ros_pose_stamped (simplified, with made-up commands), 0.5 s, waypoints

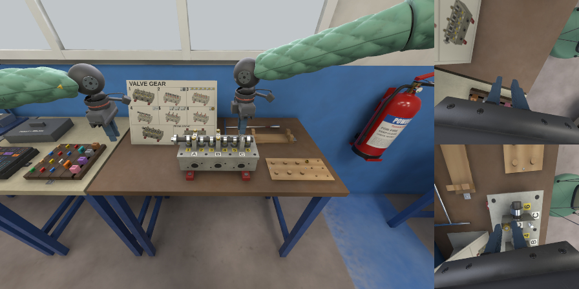R 690 -92 162, 0 0 -100, -99 -14 0, 22. L 657 389 152, 0 -1 -100, -100 -9 0, 21. Base. Head 0 39. Camera 147 3 531, 77 0 -64, 0 -100 0
right_pose: {position: {x: 0.6897, y: -0.0924, z: 0.1623}, orientation: {x: -0.755, y: 0.655, z: -0.002, w: 0.000}}
right_gripper: {position: 0.0215}
left_pose: {position: {x: 0.6568, y: 0.3889, z: 0.1518}, orientation: {x: 0.739, y: -0.674, z: 0.001, w: 0.003}}
left_gripper: {position: 0.0206}
base: {forward: 0.0000, left: 0.0000, turn_left: 0.000}
head: {pan: 0.000, tilt: 0.682}

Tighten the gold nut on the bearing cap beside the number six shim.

right_pose: {position: {x: 0.6891, y: -0.0923, z: 0.1620}, orientation: {x: -0.933, y: 0.359, z: -0.002, w: 0.000}}
right_gripper: {position: 0.0210}
left_pose: {position: {x: 0.6565, y: 0.3881, z: 0.1509}, orientation: {x: 0.739, y: -0.674, z: 0.001, w: 0.003}}
base: {forward: 0.0000, left: 0.0000, turn_left: 0.001}
head: {pan: -0.007, tilt: 0.683}
